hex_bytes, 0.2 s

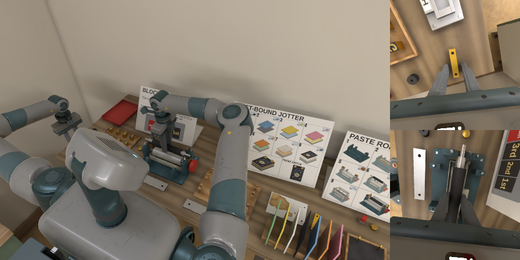R -145 881 828, 0 100 0, 46 0 89, 30. L -629 978 948, 0 100 0, -61 0 -79, 34. Base. Camera 992, -1 68 73, 100 2 0

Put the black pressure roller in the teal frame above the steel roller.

7F97FF8378018187FCD9D800800800800800800BBC800800800
